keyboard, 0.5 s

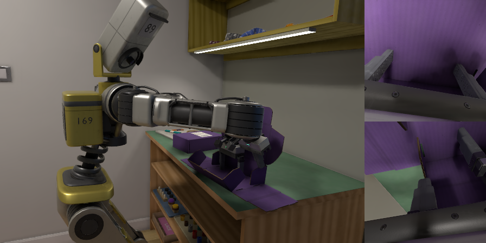R 300 312 915, 41 88 23, -49 0 87, 0. L 212 385 1028, 1 100 0, -44 0 90, 110. Base. Camera 400, 0 17 99, 100 -2 0

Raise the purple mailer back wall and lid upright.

R> a5 f3 s2 L> a8 r22 w7 i1 q1 l2
